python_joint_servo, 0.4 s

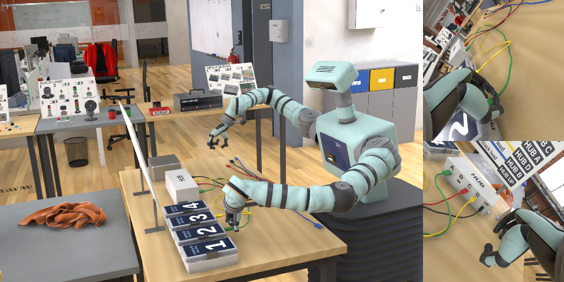R joints 92 104 -67 124 102 -74 71, 499 -328 131, 0 0 -100, 100 0 0, 15, tips 14 20 91, 14 59 92, 5 37 62. L joints 80 53 -48 63 140 -99 -35, 619 206 30, 0 0 -100, 0 100 0, 0, tips 15 -31 90, 16 -43 92, 6 -37 60. Torso joints 159. Base. Camera 1011 1408 696, -26 -93 -28, -96 28 -5
right.servo_j([1.613, 1.810, -1.175, 2.168, 1.779, -1.296, 1.234])
right.gripper.move(0.015)
right.move_thumb(0.014, 0.020, 0.091)
right.move_index(0.014, 0.059, 0.092)
right.move_middle(0.005, 0.037, 0.062)
left.servo_j([1.395, 0.919, -0.839, 1.106, 2.443, -1.736, -0.614])
left.gripper.move(0.000)
left.move_thumb(0.015, -0.031, 0.090)
left.move_index(0.016, -0.043, 0.092)
left.move_middle(0.006, -0.037, 0.060)
torso.move(0.159)
base.move(0.000, 0.000, 0.000)

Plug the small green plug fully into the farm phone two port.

right.servo_j([1.611, 1.802, -1.177, 2.159, 1.778, -1.296, 1.232])
right.move_thumb(0.014, 0.021, 0.091)
right.move_index(0.014, 0.059, 0.091)
left.servo_j([1.415, 0.889, -0.842, 1.039, 2.445, -1.756, -0.636])
left.move_thumb(0.015, -0.038, 0.087)
left.move_index(0.018, -0.036, 0.088)
left.move_middle(0.006, -0.037, 0.056)
